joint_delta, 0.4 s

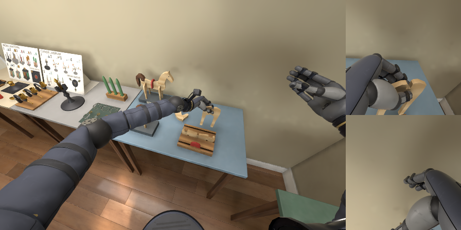R joints -11 31 52 140 72 -53 89, 422 -375 491, 68 71 15, 73 -68 -9, 96, tips 15 -12 123, 21 106 124, 4 106 125, -13 107 122, -28 104 102. L joints 67 1 -86 63 75 -21 58, 580 -242 208, -25 -77 -59, -95 32 -1, 4, tips 15 -39 125, 21 -58 125, 3 -57 126, -12 -59 122, -28 -70 110. Torso joints 760. Base. Camera 129 -7 690, 67 -5 -74, -8 -100 0

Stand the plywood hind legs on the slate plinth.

R501501500500499500501500 L466567604592133399828496t500483494i500507497m501509496r500500500l500499500
